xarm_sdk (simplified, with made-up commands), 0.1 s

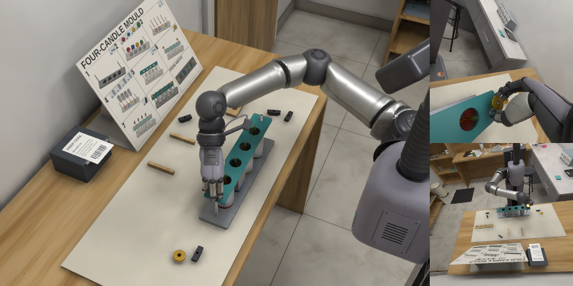R 440 61 124, 0 -1 -100, -42 91 -1, 23, tips 12 22 104, 20 58 105, 5 57 104, -8 34 54. Base. Camera 123 739 1063, 30 -63 -72, -90 -43 0
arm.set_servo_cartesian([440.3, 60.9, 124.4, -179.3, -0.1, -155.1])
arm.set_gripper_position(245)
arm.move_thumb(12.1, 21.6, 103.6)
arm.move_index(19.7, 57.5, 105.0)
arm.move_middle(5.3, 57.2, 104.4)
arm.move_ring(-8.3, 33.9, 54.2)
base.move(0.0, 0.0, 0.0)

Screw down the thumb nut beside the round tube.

arm.set_servo_cartesian([439.3, 61.6, 125.4, -179.9, 0.2, -189.4])
arm.set_gripper_position(77)
arm.move_thumb(15.3, 48.4, 93.4)
arm.move_index(17.8, 43.0, 100.0)
arm.move_middle(4.3, 42.8, 98.5)
arm.move_ring(-8.3, 33.8, 51.8)
base.move(0.1, 0.0, 0.0)
